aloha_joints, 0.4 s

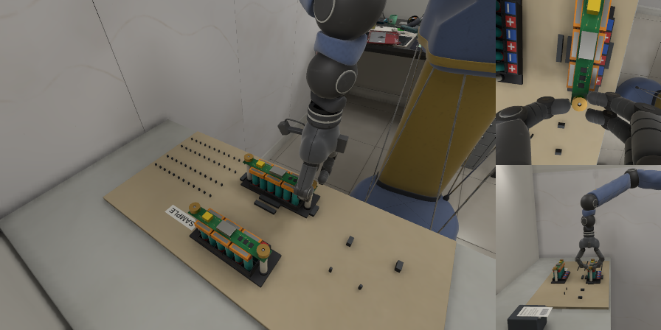R joints 106 51 -120 104 -71 6 -35, 743 -382 99, -1 0 -100, -100 7 1, 24, tips 0 -24 158, 15 23 160, -15 23 160. Torso joints 703. Base. Camera 1147 -312 529, -64 -37 -67, -46 88 -5
[1.849, 0.892, -2.087, 1.806, -1.243, 0.101, -0.618, 0.16, 0.000, -0.024, 0.158, 0.015, 0.023, 0.160, -0.015, 0.023, 0.160, 0.703, 0.000, 0.000, 0.000]

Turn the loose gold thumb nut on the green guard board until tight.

[1.896, 0.869, -2.163, 1.812, -1.199, 0.123, -1.385, 0.16, 0.000, -0.024, 0.158, 0.015, 0.023, 0.160, -0.015, 0.022, 0.160, 0.704, 0.000, 0.000, 0.000]
